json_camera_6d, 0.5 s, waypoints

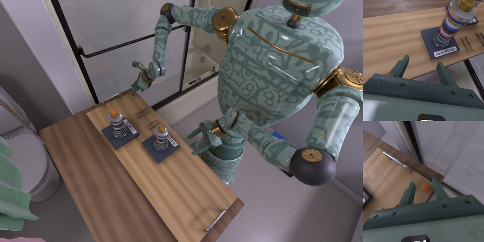R -275 -180 972, -74 37 55, 5 -80 60, 43. L 48 102 753, -73 53 44, -22 -79 58, 71. Base. Camera 1597, 11 -59 -80
{"right": {"position": [-0.275, -0.180, 0.972], "rotation": [-0.667, -0.473, -0.576, 0.046, -0.798, 0.601], "gripper": 0.043}, "left": {"position": [0.048, 0.102, 0.753], "rotation": [-0.648, -0.326, -0.688, -0.220, -0.785, 0.579], "gripper": 0.071}, "base": [0.000, 0.000, 0.000]}

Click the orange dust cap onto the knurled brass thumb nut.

{"right": {"position": [-0.276, -0.172, 0.981], "rotation": [-0.661, -0.476, -0.581, 0.046, -0.798, 0.602], "gripper": 0.035}, "left": {"position": [0.048, 0.102, 0.753], "rotation": [-0.649, -0.326, -0.688, -0.220, -0.785, 0.579], "gripper": 0.071}, "base": [0.000, 0.000, 0.000]}
